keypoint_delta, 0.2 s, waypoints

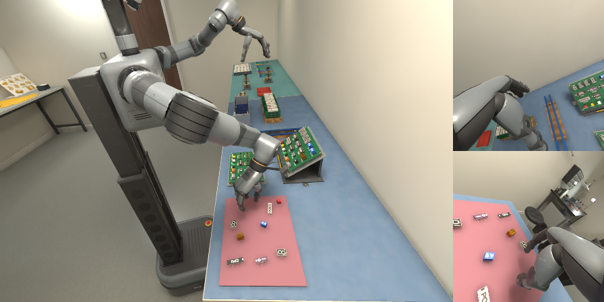R 9 588 520, 0 100 0, -88 0 -48, 28, tips 17 16 124, 26 77 125, 6 44 75, -13 40 67. L 109 187 1021, 0 100 0, -98 0 -22, 96, tips 17 13 122, 29 -106 123, 6 -107 125, -18 -107 121. Base. Camera 1509, -7 56 83, 99 12 0

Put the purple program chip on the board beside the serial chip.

R507500438503500491496500508t500500500i500500500m500500500r500500500 L500500500 B500500500
